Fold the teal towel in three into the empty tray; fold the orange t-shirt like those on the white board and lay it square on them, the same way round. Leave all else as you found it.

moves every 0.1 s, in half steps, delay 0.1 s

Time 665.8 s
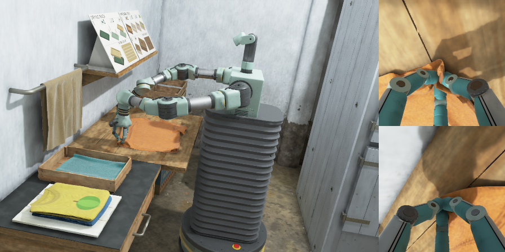C521 R415684763442581503581558499000t500495647i505504648m490506647e506615799 L432693683495600501400495499003t500505647i510493646m492493647e493627642

hold
hold
R510490499
R517484501
R523478501500500497500
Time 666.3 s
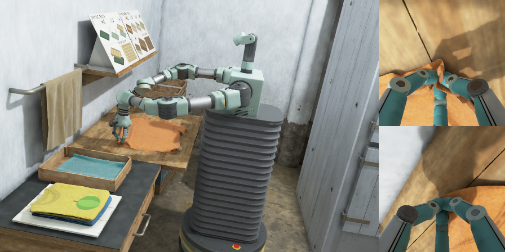C521 R416683763442581503581558499000t500495647i505504648m490506647e506614800 L432693683495600501400495499003t500505647i510493646m492493647e493627642

R527476503e500476508 L504496502
R528476501
R530474500500500497500 L506496500
R533474500499500496500 L507496502
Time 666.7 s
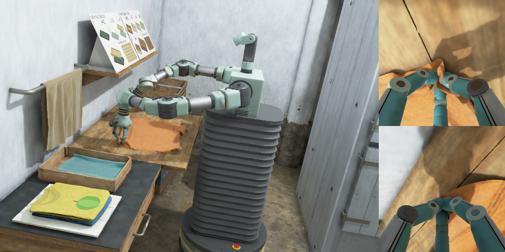C521 R420680763443582503582557499000t500495647i505504648m490506647e507609803 L432693683495600501400495499003t500505647i510493646m492493647e493627641

R533472500499500496500 L508496500
R535472500499500496500 L508496500
R535470500499500496500 L511494501500500503500
R538468500500498494500 L513492502501500504500
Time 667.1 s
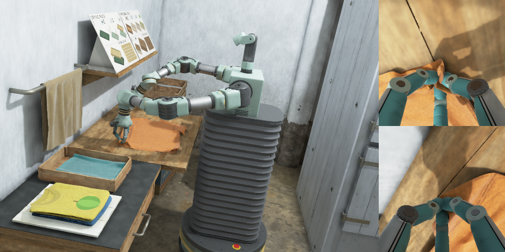C521 R426675763445584502584555499000t500495647i505504648m490506647e508604807 L433692683495600501400495499002t500505647i510493646m492493647e493627640

R540466502500498494500 L517490501501500507500
R541466500500498494500 L518488499501500507500
R541470500500500494500 L521486500501500507500
R541476500500498494500 L521486500
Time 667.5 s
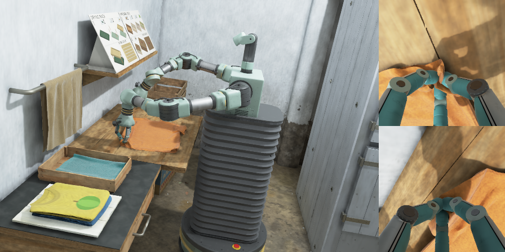C521 R432670763448585502585552500000t500495647i505504648m490506647e510599810 L436691683491600501400491499003t500505647i510493646m492493647e495627637

R544482501500498494500 L523488501500500506500
R542490502 L524488500501500510500
R545498502500498494500 L527490500501500513500
R544502501 L530490500502500514500
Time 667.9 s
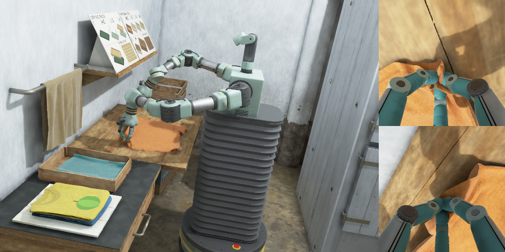C521 R439668763450587502587550500000t500495647i505504648m490506647e512595813 L439689683486599502401486499003t500505647i510493646m492493647e496627632

R544506501502498496500 L530490500502500514500
R542508502500500497500 L531492499502500514500
R541512500500498494500 L533492500502500514500
R538512500 L530496500502500514500
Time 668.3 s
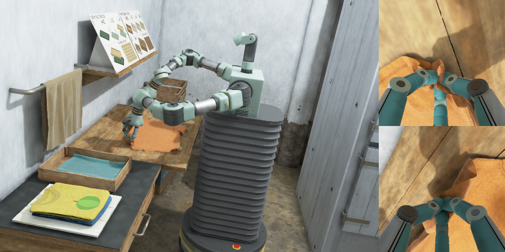C521 R447669763452588502588548501000t500495647i505504648m490506647e514594816 L444688683477597503403477498002t500505647i510493646m492493647e500628626

R537514502 L527496503502500514500
R534516502500500497500 L524500500502500511500
R533518500 L523500501502500511500
R530518500500498497500 L521500500502500511500
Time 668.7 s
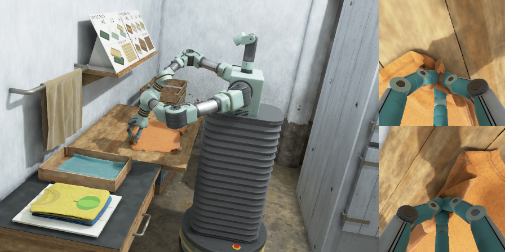C521 R453673763454589501589545502000t500495647i505504648m490506647e515595819 L449688683468595504405468498002t500505647i510493646m492493647e504630620

R527518500500498497500 L520502501501500510500
R524518500 L518502499501500510500
R520516501500500497500 L516504499500500508500
R514512501
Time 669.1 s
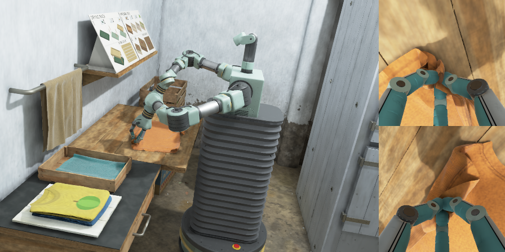C521 R458677763456590501590544503000t500495647i505504648m490506647e515597820 L452689683462593505407463498002t500505647i510493646m492493647e506632617

L507500502500500503500
R504500502
hold
hold
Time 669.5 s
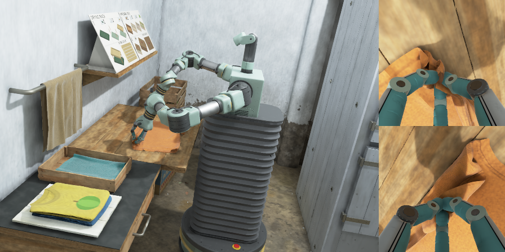C521 R458678763456590501590544503000t500495647i505504648m490506647e515598820 L452689683461592505408461498002t500505647i510493646m492493647e507632617

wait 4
R508500500 L504498502
R514504501 L508498500501500501500
R523508501 L513500499500500503500
R525510501e500500500 L516500499
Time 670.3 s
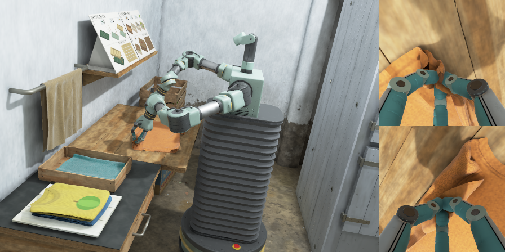C521 R459678763456590501590544503000t500495647i505504648m490506647e515598820 L453690683461592506408461498002t500505647i510493646m492493647e507632617

R530510500e500502500 L516500499500500503500
R530512500 L517500501501500504500
R535514500 L518500499
R537516502 L520500501501500504500
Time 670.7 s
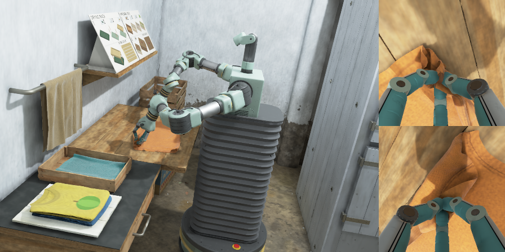C521 R465681763456590501590544503000t500495647i505504648m490506647e516598821 L455690682459591506409459497002t500505647i510493646m492493647e508633615

R537516502 L523502501501500504500
R537518502 L523502501500500506500
R538518500 L521502500500500506500
R537518499 L518500499
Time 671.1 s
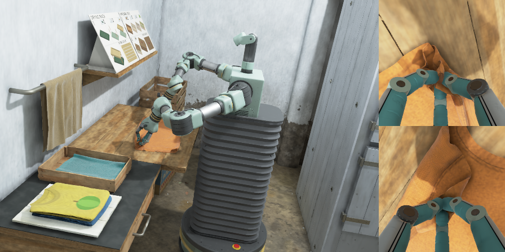C521 R470684763456590501590544503000t500495647i505504648m490506647e516600822 L459691683456590506410457497002t500505647i510493646m492493647e510634614

R535516500503502500500 L518500499501500504500
R534516499 L517500501
R531514499 L517500501501500504500
R528514498 L516500499
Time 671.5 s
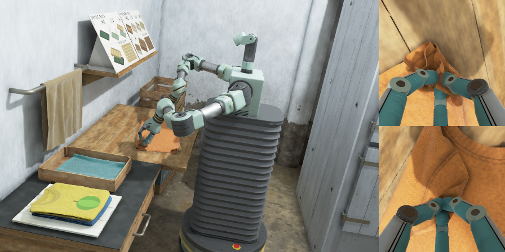C521 R477688762456590503590544503000t500495647i505504648m490506647e516603822 L462691682454589507411454497002t500505647i510493646m492493647e511635612

R524510500 L514500501500500503500e499492499
R520508501 L511500501e494484500
R513504502 L506498500500500503500
hold
